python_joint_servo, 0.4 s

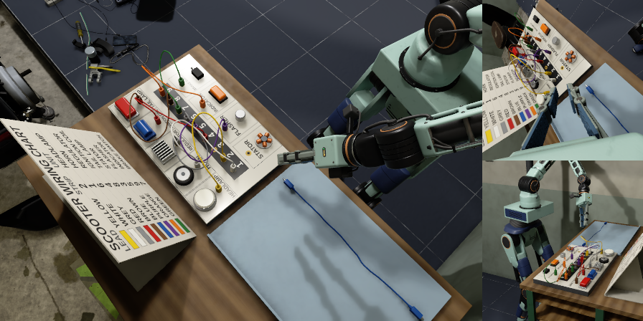R joints -86 49 -73 130 24 26 -66, 448 24 166, 34 -50 -80, -85 21 -49, 24. Torso joints 402. Base. Camera 729 269 945, -21 -35 -91, -87 50 1
arm.servo_j([-1.500, 0.863, -1.271, 2.262, 0.412, 0.448, -1.150])
arm.gripper.move(0.024)
torso.move(0.402)
base.move(0.000, 0.000, 0.000)

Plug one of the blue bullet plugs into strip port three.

arm.servo_j([-1.482, 1.116, -1.084, 2.055, 0.310, 0.670, -1.219])
torso.move(0.403)
